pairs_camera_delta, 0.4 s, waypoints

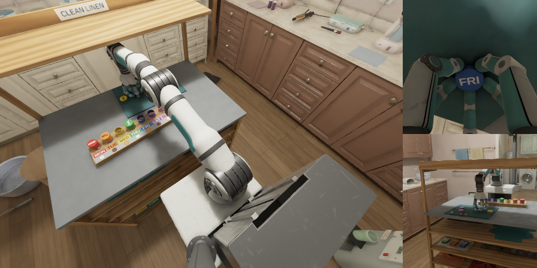R -399 -257 920, -2 51 86, -98 18 -12, 40, tips 0 -28 147, 25 -8 148, 16 22 147, -17 23 147, -27 -9 147. Base. Camera 676, 0 -52 -85

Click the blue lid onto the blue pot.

position x=+10 y=+18 z=-25 rotation rx=+0.4 ry=-1.9 rz=-3.0 grip=-18 thumb thumb_x=+0 thumb_y=+14 thumb_z=-7 index index_x=-19 index_y=+6 index_z=-11 middle middle_x=-11 middle_y=-16 middle_z=-10 ring ring_x=+11 ring_y=-14 ring_z=-9 little little_x=+18 little_y=+6 little_z=-10
